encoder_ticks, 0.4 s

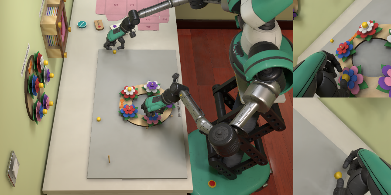R joints 63 47 -76 59 74 -35 6, 633 -349 31, 1 2 -100, 99 13 1, 15, tips 17 26 106, 17 68 108, 6 43 74, -10 40 66, -22 39 60. L joints 66 51 -90 119 28 -66 75, 443 108 71, 0 0 -100, -99 12 0, 9, tips 18 -29 107, 18 -64 108, 6 -43 73, -10 -40 64, -22 -40 58. Torso joints 328. Base. Camera 521 1194 1491, -3 -64 -77, -100 1 2
2769,2582,1178,2718,2890,1647,2120,15,17,26,106,17,68,108,6,43,74,-10,40,66,-22,39,60,2795,2627,1019,3402,2368,1294,2898,9,18,-29,107,18,-64,108,6,-43,73,-10,-40,64,-22,-40,58,328,0,0,2048

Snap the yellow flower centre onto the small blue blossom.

2769,2581,1178,2717,2890,1647,2120,15,17,26,106,17,68,108,6,44,73,-10,40,67,-21,39,60,2794,2626,1018,3399,2365,1297,2898,1,18,-35,107,19,-57,108,6,-43,73,-10,-40,66,-21,-40,59,328,0,0,2048
